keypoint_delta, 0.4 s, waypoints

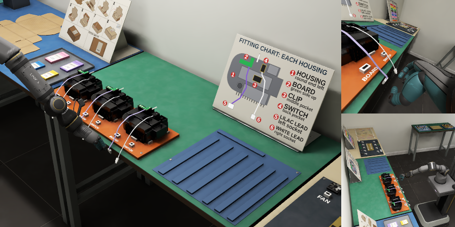R -257 1065 1423, 29 90 33, 70 4 -72, 15, tips 14 20 90, 14 59 91, 5 37 62. Base. Camera 1079, -1 55 84, 100 1 0

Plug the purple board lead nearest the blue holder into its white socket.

R505527494509486522515489515t500500500i500500500m500500499 B500500500
